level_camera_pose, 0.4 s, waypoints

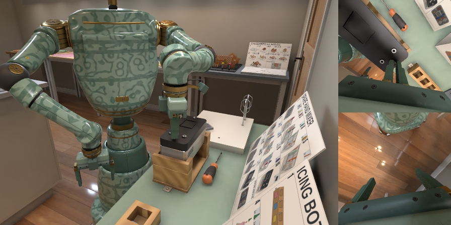R -281 566 679, 0 100 0, 96 0 29, 110. L 16 303 569, -1 100 0, 12 0 -99, 8. Base. Camera 1283, 0 38 92, 100 0 0
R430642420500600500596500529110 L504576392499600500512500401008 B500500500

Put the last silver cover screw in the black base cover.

L504577392499600500510500401006
